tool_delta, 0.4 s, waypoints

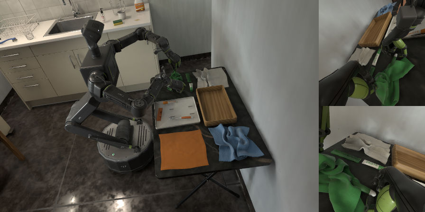R -9 1025 1304, 0 94 34, 100 0 0, 17, tips 17 24 106, 17 69 107, 6 43 74, -10 40 66, -21 39 59. L -20 935 1448, -1 100 1, -79 -1 61, 0, tips 15 -43 124, 17 -57 127, 4 -42 123, -12 -47 122, -28 -49 109. Base. Camera 1029, -10 66 74, 99 15 0

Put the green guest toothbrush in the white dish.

R539501518500500500501t500500500i500499501m500500500r500500499l500500500 L500500500t502485494i503520493m500500500r500500500l501500500 B500500500
